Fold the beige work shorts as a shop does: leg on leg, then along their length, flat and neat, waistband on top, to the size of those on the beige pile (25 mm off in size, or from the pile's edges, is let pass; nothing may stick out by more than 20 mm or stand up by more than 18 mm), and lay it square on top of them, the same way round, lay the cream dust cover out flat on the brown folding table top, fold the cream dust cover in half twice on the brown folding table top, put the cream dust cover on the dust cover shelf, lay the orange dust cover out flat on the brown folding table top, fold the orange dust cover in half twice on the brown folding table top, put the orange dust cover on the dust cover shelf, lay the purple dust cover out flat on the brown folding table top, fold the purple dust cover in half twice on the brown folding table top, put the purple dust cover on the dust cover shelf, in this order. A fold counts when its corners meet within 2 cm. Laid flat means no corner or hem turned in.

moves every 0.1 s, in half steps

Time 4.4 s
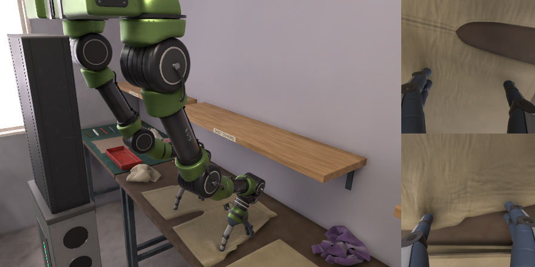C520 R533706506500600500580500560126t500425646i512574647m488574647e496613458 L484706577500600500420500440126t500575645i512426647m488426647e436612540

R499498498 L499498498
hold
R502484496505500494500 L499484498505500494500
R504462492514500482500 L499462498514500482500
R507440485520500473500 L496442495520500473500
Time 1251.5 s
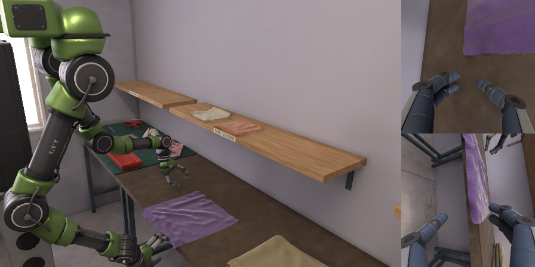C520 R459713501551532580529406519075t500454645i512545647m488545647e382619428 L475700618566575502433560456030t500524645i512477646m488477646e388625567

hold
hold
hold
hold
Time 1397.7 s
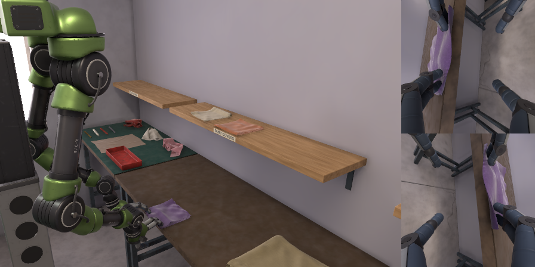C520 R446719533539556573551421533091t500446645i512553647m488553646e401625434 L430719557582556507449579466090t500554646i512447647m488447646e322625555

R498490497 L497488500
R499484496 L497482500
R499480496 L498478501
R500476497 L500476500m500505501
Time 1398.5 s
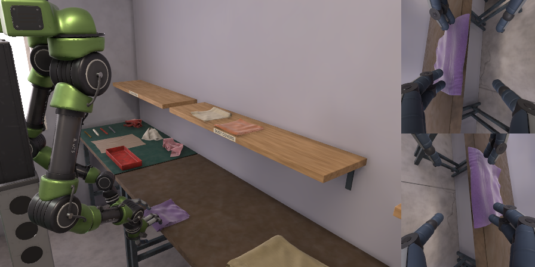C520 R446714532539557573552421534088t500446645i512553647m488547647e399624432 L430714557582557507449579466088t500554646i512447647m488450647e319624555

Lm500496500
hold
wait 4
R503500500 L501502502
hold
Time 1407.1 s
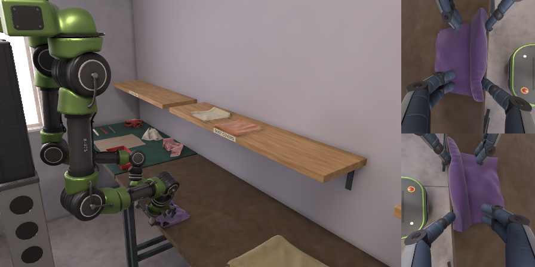C520 R458705540512583555575456549046t500468645i512531647m488531647e408631456 L442704565555583490425544450046t500532645i512469647m488469646e345631553

R497498500502500499500t500505500i500495500m500495500 L497500500t500495500i500506500m500505500
R492498496502500496500 L492500496502500496500
R488500494505498494500i500495500m500495500 L488502494504500492500t500495500i500506500m500505500
R486500491506500491500t500504500i500495500m500495500 L486502491506500491500t500495500i500504500m500505500
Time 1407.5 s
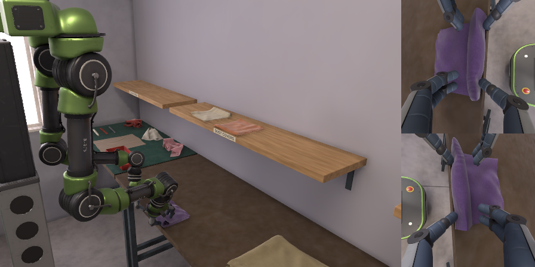C520 R457705540514582556574454549036t500473645i512526647m488526647e407630455 L442705565557582491426546451036t500527645i512475647m488474646e344631553

R486502491506500491500t500505499i500496499m500496499 L486500491507500490500t500495499i500504499m500504499
R486502491506500491500t500502500i500498500m500498500 L486500491507500490500t500498500i500502500m500502500
R486502491506500491500t500506499i500495499m500495499 L486502491506500491500t500495499i500505499m500504500
R486502491507500490500t500500501i500500501m500500501 L486502491506500491500t500500501i500499500m500500501
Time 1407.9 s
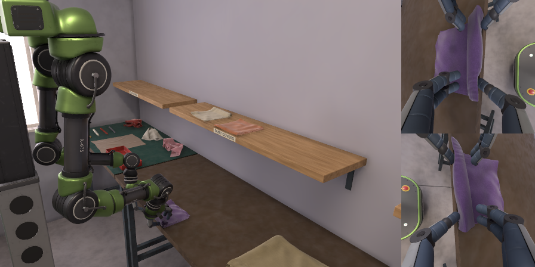C520 R456705539518579558572449547027t500478645i512522646m488522646e405630451 L440705563561579494428551453027t500522645i512479646m488478646e339630552

R487502492506500491500 L487502492506500491500i500499500
Ri500502500m500502500 L490500493m500499500
R495500496t500499500 Lt500501500
R498500497502500499500
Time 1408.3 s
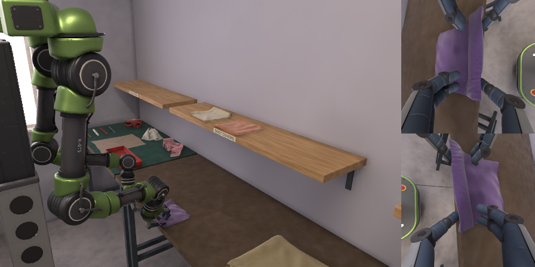C520 R454705538520578560570446546030t500476646i512523646m488523646e403629449 L438705562563577495430555454029t500524646i512477646m488477647e335629551

hold
hold
hold
R495502496502500499500t500504500i500496500m500497500 L495504496t500495500i500504500m500504500
R491506494502500496500t500505500m500496500 L491508494502500496500m500505500
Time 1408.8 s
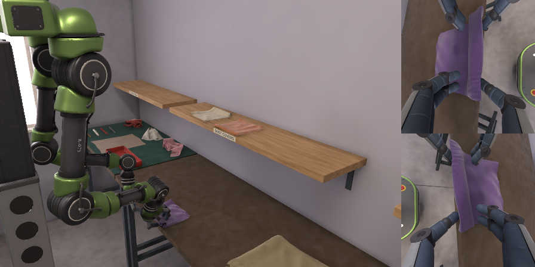C520 R454705538520577560570446546029t500477645i512523646m488523646e402629448 L438705562564577495430555454028t500523646i512478646m488478647e335629551

R487510492t500505500i500496500m500496500 L489510491t500495500i500505500
R487510492504500495500t500505500i500496500m500496500 L487510492504500495500t500495500i500505500m500505500
Rt500505500i500496500m500496500 Lt500495500i500504500m500505500
R492504496t500505500i500496500m500496500 Lt500495500i500505500m500505500
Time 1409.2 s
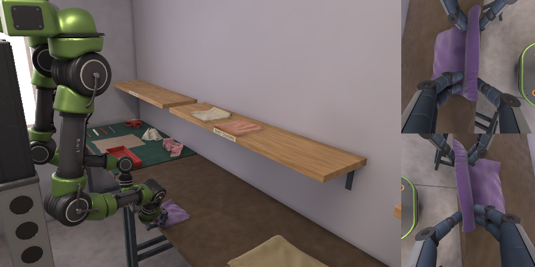C520 R453707537522576561569443545018t500483645i512518646m488518646e401628446 L437707561565576496431557455016t500516646i512484646m488484647e333628551

Rt500505500i500496500m500496500 Lt500495500i500505500m500505500
Rt500505500i500496500m500496500 L499500498t500495500i500505500m500505500
Rt500505500i500495500m500495500 Lt500494500i500505500m500505500
Rt500506500i500495500m500495500 Lt500494500i500505500m500505500
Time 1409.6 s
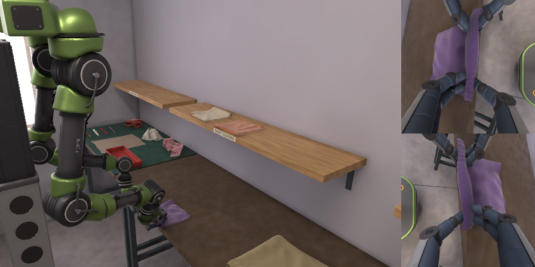C520 R452707537522575562569443545009t500488646i512513647m488515647e401628446 L437707561565576497432557455004t500510646i512489647m488489647e332628551

Rt500506500i500495500m500494500 Lt500494500i500505500m500505500
Rt500506499i500495500m500493499 Lt500494500i500505500m500505500
Rt500507499i500494500m500492499 Lt500493499i500506499m500507499
Rt500503498i500493499m500496498 Lt500498499i500507499m500508499
Rt500503499i500492499 Lt500496498i500504498m500504498
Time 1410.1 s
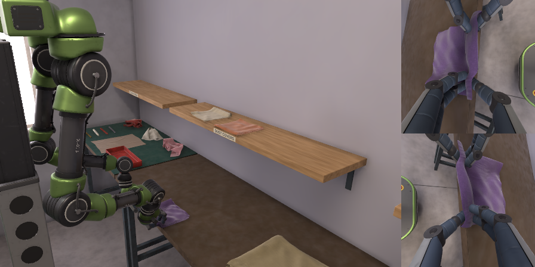C520 R452707537522575562569443545004t500491647i512510648m488514649e401628446 L437707561565576496432557455000t500508648i512491648m488492649e332628551

Ri500491499 Lt500486493i500510495m500511495
Ri500494498 Lt500477488i500516492m500517491
Rt500507497i500495497m500493498 Lt500472484i500521490m500522489
Rt500508497 Li500521490
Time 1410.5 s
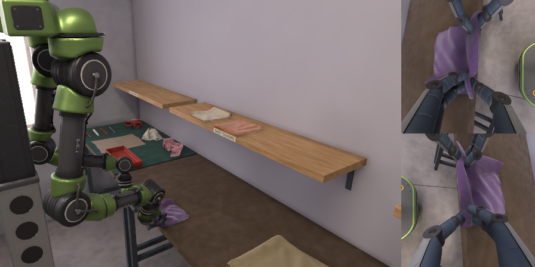C520 R452707537522575562569443545003t500490647i512506648m488513647e401628446 L437707561566575496432557455000t500506646i512492647m488492648e332628551

hold
Ri500495498
R502498499t500513494i500490496m500490496 L498498501502500499500
R503490500504500492500t500521489i500483492m500484493 L501490502505500494500
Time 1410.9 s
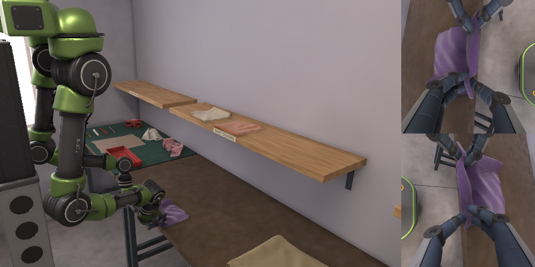C520 R452707537522575562569443545000t500492647i512507647m488511647e401628446 L437707561566575497432557455000t500505646i512492647m488493648e332628551

R504482502508500487500t500525485i500480490m500480491 L504482502508500487500
R504474502511500482500 L504476502510500483500
R505470504513500481500m500483492 L507470503513500481500
R505470504513500481500i500480490 L507470503513500481500
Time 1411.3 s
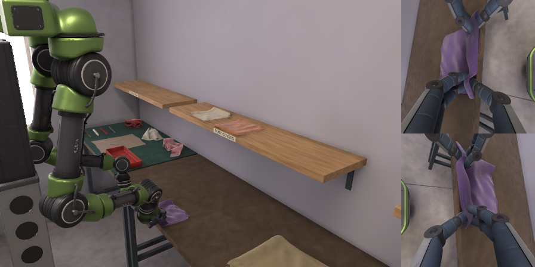C520 R453704537528570565564436542000t500494646i512506647m488508646e399627443 L437704561571571500436564458000t500505646i512492647m488493648e329627551

R506468505513500481500 L508468504515500479500
R508464504513500481500 L509464506515500479500
R510460507513500481500 L509460506512500479500
R510458507515500479500 L510456507512500479500
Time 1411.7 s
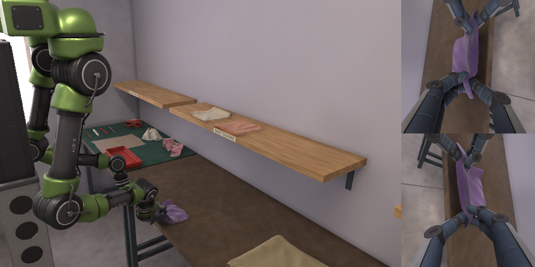C520 R455698538535562570557427537000t500494645i512506647m488508646e397626439 L439698562578562505443574463000t500505646i512492647m488493648e324626551

R512456506515500479500 L510456507513500481500
R512456506514500478500 L511454509515500479500
R513456508515500479500 L513454508515500479500
R511456509513500481500 L511456509514500478500
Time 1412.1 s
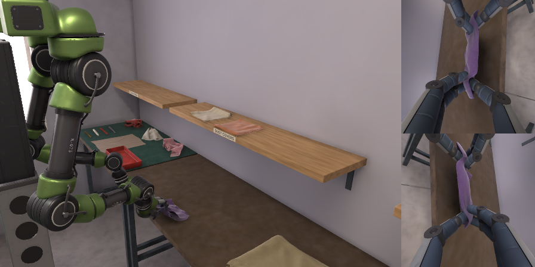C520 R457691540541553574548418532000t500494645i512506647m488508646e396624435 L441691564584553509452582469000t500505646i512492648m488493648e321625551

R514454509513500481500 L513454508512500479500
R518448511513502481500 L518448511513500481500
R524440512511502482500 L525442514511500482500
R527436517511500482500 L529436516513500483500
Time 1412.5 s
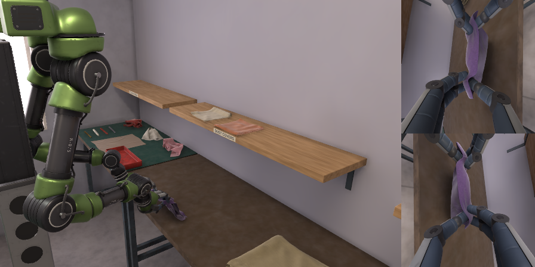C520 R459683542546543577540412526000t500494645i512506647m488508646e395623433 L444683565589543512461588474000t500505646i512492648m488493648e318624551

R530432518510500483500 L530432518511500485500
R532434517510500483500 L531432519511500485500
R532434517511500485500 L531432519510500483500
R529436516511500487500 L528436514508500487500
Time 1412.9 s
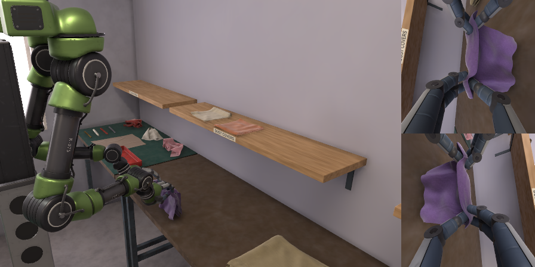C520 R464673544549535580531407521000t500494645i512506647m488508646e395623433 L449673568593535514468593480000t500505646i512492648m488493648e319624551

R527440513507500490500 L524440512507500490500
R523442511504500492500 L521442509504500492500
R521448509504500495500 L520448510504500495500
R515462507502500496500 L513462508502500496500
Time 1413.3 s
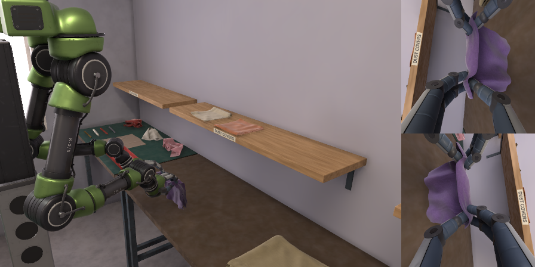C520 R468664547551530581527405518000t500494645i512506647m488508646e394624435 L453664570594530515473595482000t500505646i512492648m488493648e320624551

hold
hold
hold
hold
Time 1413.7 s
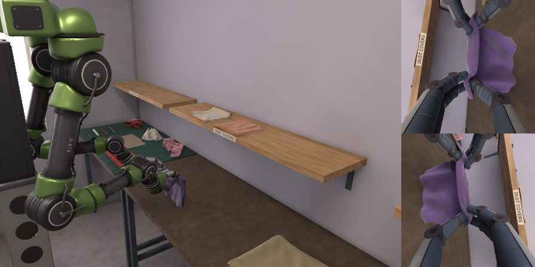C520 R470661547551529581526405517000t500494645i512506647m488508646e395624436 L454661571595529515474595483000t500505646i512492648m488493648e321625551

hold
R499494498 L499494498
R499484498e499482498 L499484498e498484501
R499466498e499464498 L499466498e498466501
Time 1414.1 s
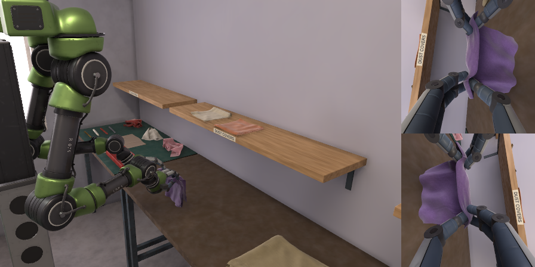C520 R469660547551529581526405517000t500494645i512506647m488508646e395624435 L454660571595529515474595483000t500505646i512492648m488493648e321624551

R499448498e499450498 L500448500e500450500
R499432498e499444498 L498432501e500444500
R499432498e500442500 L498432501e500442500
R500434500e500442500 L498434501e498442501
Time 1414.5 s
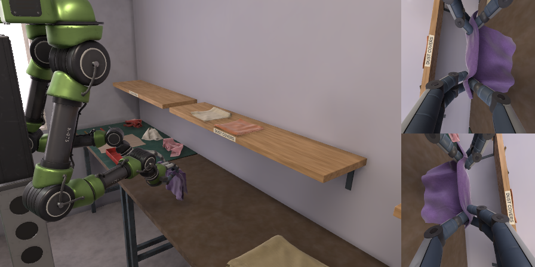C520 R469651547551529581526405517000t500494645i512506647m488508646e394616435 L454651571595529515474595483000t500505646i512492648m488493648e321616551

R500440500e500442500 L499440498e498442501
R500442500e500442500 L499442498e498442501
R500442500e500442500 L499442498e498442501
R499444498e500442500 L498444501e498442501
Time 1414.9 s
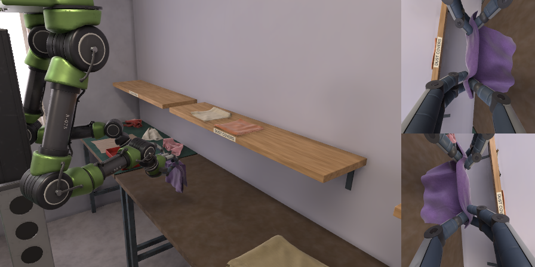C520 R469642547551529581526405517000t500494645i512506647m488508646e395607435 L454642571595529515474595483000t500505646i512492648m488493648e321607551

R499454498e500442500 L498454501e500442500
R499470498e500456500 L500470500e500456500
hold
L499494498
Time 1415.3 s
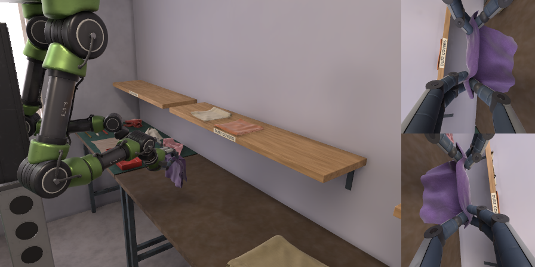C520 R469636547551529581526405517000t500494645i512506647m488508646e395599435 L454636571595529515474595483000t500505646i512492648m488493648e321600551

hold
hold
hold
hold
B500496500
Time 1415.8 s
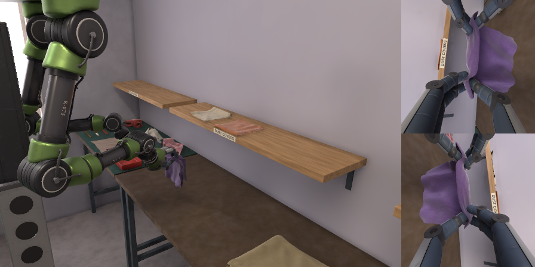C520 R469636547551529581526405517000t500494645i512506647m488508646e394599435 L454636571595529515474595483000t500505646i512492648m488493648e321599551

B500486500
B500474500
B500463500
B500453500
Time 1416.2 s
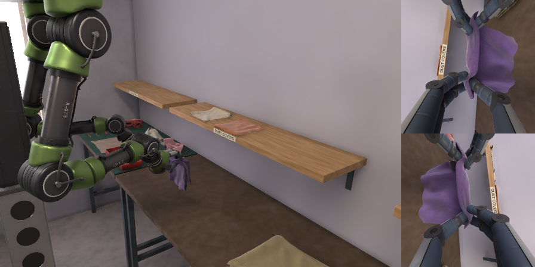C520 R476636538551529581526405518000t500494645i512506647m488508646e400599427 L460636561595529515474595483000t500505646i512492648m488493648e326600543

B500446500
B499441500
B499438500
B500438500
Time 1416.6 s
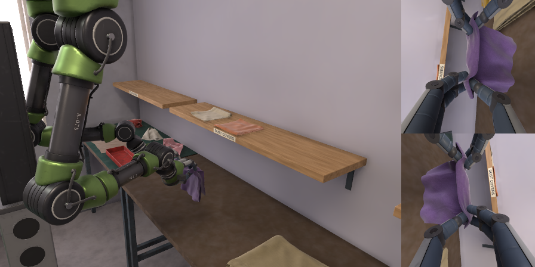C520 R490636515551529581526405517000t500494645i512506647m488508646e413599406 L475636539595529515474595483000t500505646i512492648m488493648e340599522

B500441500
B500446500
B500452500
B500461500
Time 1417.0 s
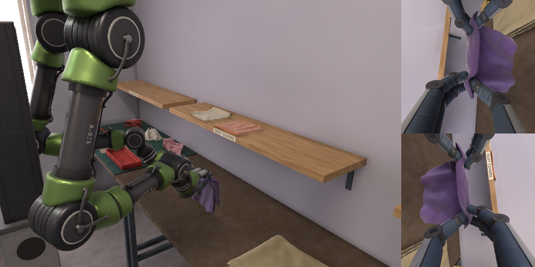C520 R503636496551529581526405517000t500494645i512506647m488508646e426599387 L488636520594529515474595483000t500505646i512492648m488493648e353599502

B500471500
B500482500
R495498506
hold
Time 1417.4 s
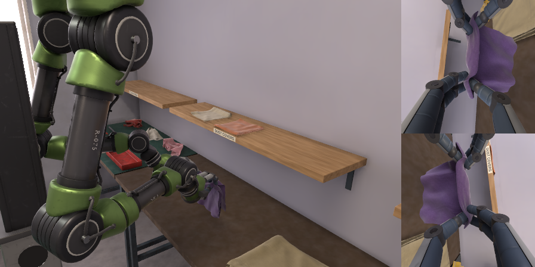C520 R506636491551529581526405517000t500494645i512506647m488508646e431599379 L491636514595529515474595483000t500505646i512492648m488493648e357599495

hold
hold
hold
hold
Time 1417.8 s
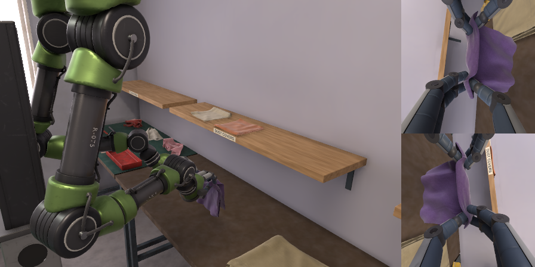C520 R506636492551529581526405517000t500494645i512506647m488508646e431599380 L490636515595529515474595483000t500505646i512492648m488493648e357599496

hold
R513470508502500496500 L511468509502500496500
R522440521505500494500 L521438522505500494500
R534414530506500491500 L531412532507500490500
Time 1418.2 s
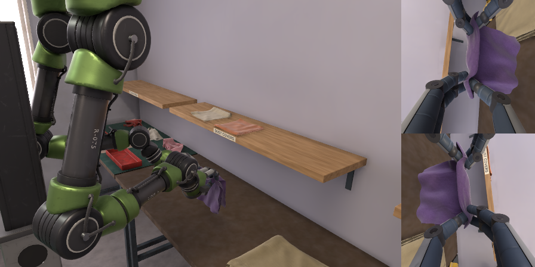C520 R508631493552527582524404516000t500494645i512506647m488508646e431599381 L493630516595527516476596484000t500505646i512492648m488493648e358600495

R540406531507500490500 L535404534507498490500
R543402528507502490500 L537400535507498490500
R544400527507502490500 L538400532507498490500
R547398528507502490500 L541398532507500490500
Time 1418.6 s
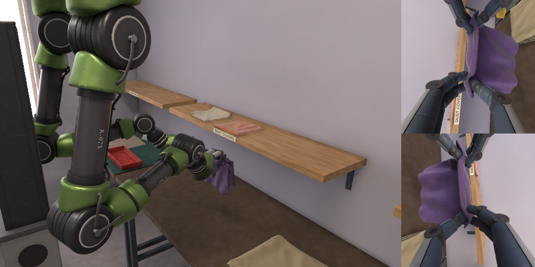C520 R515616498553521582519403512000t500494645i512506647m488508646e435602387 L499615522596521517481597488000t500505646i512492648m488493648e365602495

R548396529506500491500 L543396536506500491500
R550394531506500491500 L547394538506500491500i500521489
R551394532504500492500 L550394538506500491500
R552392531504500492500 L550394538507498493500
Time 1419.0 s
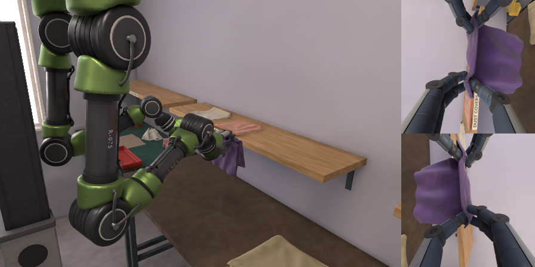C520 R522599503554516583515402510000t500494645i512506647m488508646e442605396 L506599527597516517486599491000t500505646i512492648m488493648e376605497

R552396531504502492500 L550396535505498494500
R552406531 L550406535
R552420531 L550418535
R553430533502500499500 L549430536502500499500
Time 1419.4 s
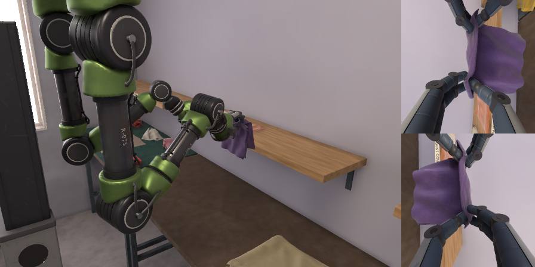C520 R531585509554513583512401508000t500494645i512506647m488508646e452606408 L515585533597513518488599492000t500505646i512492648m488493648e391606501

R553436533 L549438536
R553438533 L549440536
R553440533 L551444537
R559452537498502501500 L555454539498500501500
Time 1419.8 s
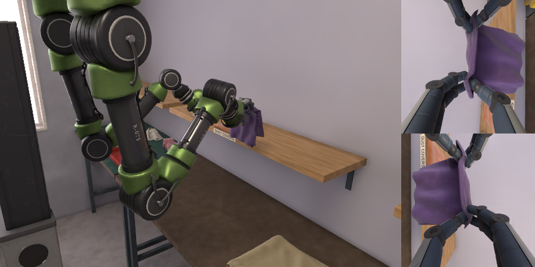C520 R539576514554513583512401508000t500494645i512506647m488508646e463605419 L523575538598513518488599493000t500505646i512492648m488493648e406605506

R564466540498502504500 L561466543498500504500
R568476542496500505500 L566474546496500505500
R571482543495500506500 L567480548496500508500
R572482544495500506500 L567482548496500508500
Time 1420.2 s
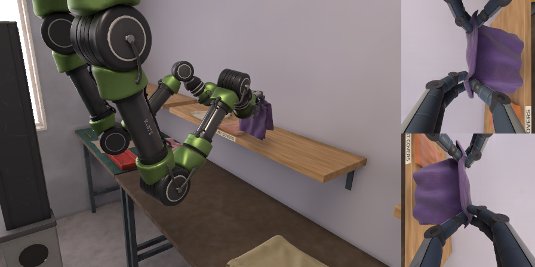C520 R550572521554516583515402509000t500494645i512506647m488508646e473601429 L534572545597516517485598491000t500505646i512492648m488493648e419601512

R572484544495500506500 L567484548496498508500
R571488543494502509500 L567488548494498509500
R571496543494502509500 L567494548494498509500
R571500543493502510500 L567500548493500510500
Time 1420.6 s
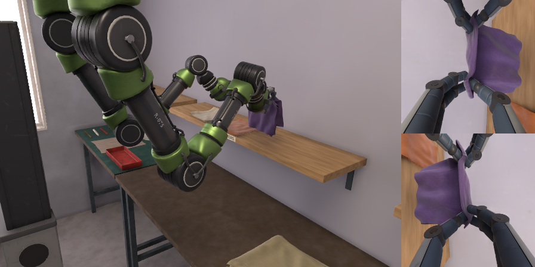C520 R561571529553521582519403512000t500494645i512506647m488508646e484596438 L545570553596521517481597488000t500505646i512492648m488493648e431596518

R571504543493500510500 L567502548493500510500
R571504543493500510500 L567504548493500510500
R571506543493500510500 L567504548493500510500
R567506541493502510500 L563506546493500510500
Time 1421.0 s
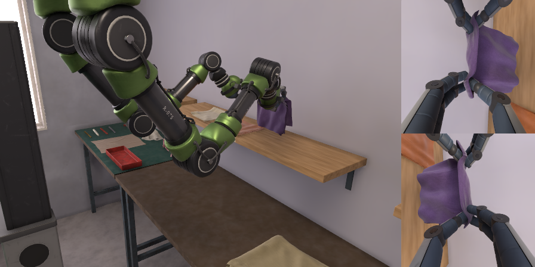C520 R572572536551527582525404516000t500494645i512506647m488508646e493589445 L556571560595527516475596484000t500505646i512492648m488493648e441589524

R563506539491502511500 L558508542494498512500
R557508535491502511500 L554510540494498512500
R556508533493500510500 L553510538494498512500
R556508533493500510500 L554508540493500510500
